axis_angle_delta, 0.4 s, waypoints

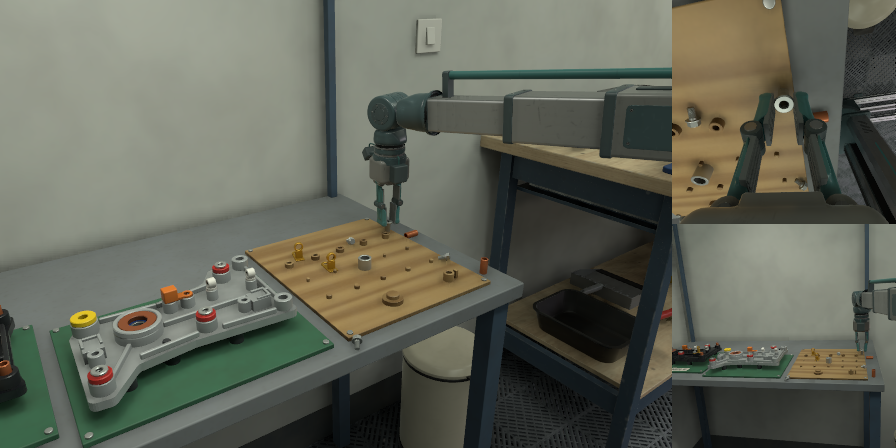R 244 -699 33, -1 0 -100, -99 12 1, 18. Base. Camera 916 139 464, -50 -78 -38, -84 55 -1

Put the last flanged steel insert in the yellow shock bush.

position: 0.3 0.1 1.6; gripper: 0.0
base: -0.1 0.0 0.0
